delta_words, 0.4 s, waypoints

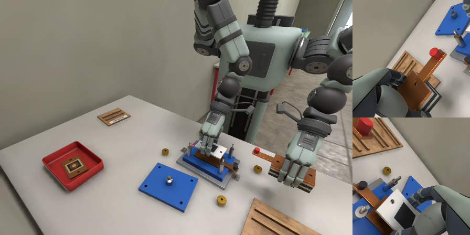R 122 382 416, 0 100 -2, -60 -1 -80, 52, tips 13 5 105, 20 70 106, 5 70 105, -8 35 47. L 294 353 296, 1 100 0, 62 -1 78, 50, tips 12 -7 104, 17 -70 105, 3 -70 105, -10 -70 102. Base. Camera 1239, 1 54 84, 100 -2 0

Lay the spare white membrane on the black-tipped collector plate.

R down 11 away 1 tipaway 0 close 15t500511500i500494500m500494499r500500500 L up 2 close 15t500476496i500513498m500508499r500503500 B500500500
